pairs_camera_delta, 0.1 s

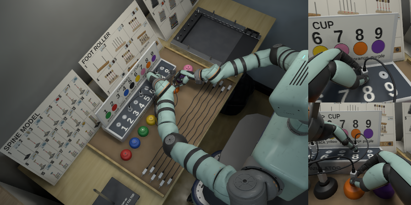R 103 -87 1399, -60 64 47, -57 -76 31, 0, tips 15 31 104, 14 49 105, 6 38 53. L 13 -139 1402, 30 -25 92, 92 34 -20, 0, tips 15 -31 103, 13 -49 105, 5 -38 53. Base. Camera 1273, -5 -44 -90

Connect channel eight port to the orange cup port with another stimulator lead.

R: position x=-2 y=+0 z=+0 rotation rx=-0.1 ry=+0.4 rz=-0.1 grip=+1 thumb thumb_x=+1 thumb_y=+24 thumb_z=-11 index index_x=+5 index_y=-25 index_z=-13 middle middle_x=+0 middle_y=+0 middle_z=+0 | L: position x=-1 y=-2 z=+0 rotation rx=-0.3 ry=+0.2 rz=-0.1 thumb thumb_x=+0 thumb_y=-22 thumb_z=-10 index index_x=+5 index_y=+25 index_z=-12 middle middle_x=+0 middle_y=+0 middle_z=+0 | base forward=+0 left=+0 turn_left=+0.0
